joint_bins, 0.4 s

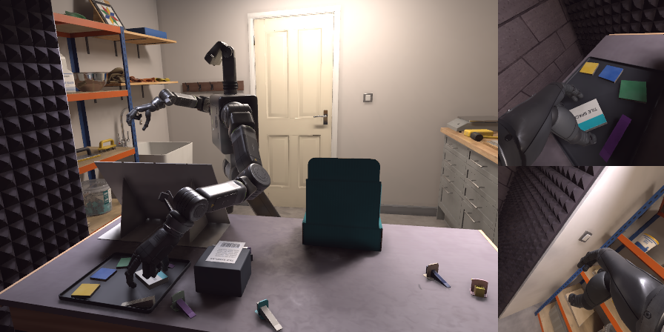R joints 70 90 -55 132 65 -48 39, 425 -299 1204, 41 11 -91, 87 24 42, 57, tips 15 10 124, 24 83 126, 7 83 125, -10 40 67, -21 39 59. L joints 1 53 32 63 63 -63 -10, 376 692 921, 13 -22 -97, -87 -49 -1, 80, tips 15 1 125, 24 -94 125, 7 -94 125, -10 -40 66, -21 -39 59. Torso joints 390. Base. Camera 308 1561 1414, -24 -94 -24, -97 25 -4

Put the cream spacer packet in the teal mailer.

128 128 128 128 128 128 128 153 128 128 128 128 128 128 128 128 128 128 128 128 128 128 128 128 128 128 128 128 128 128 176 128 126 128 128 132 128 128 130 129 128 128 128 128 128 128 128 128 128 128
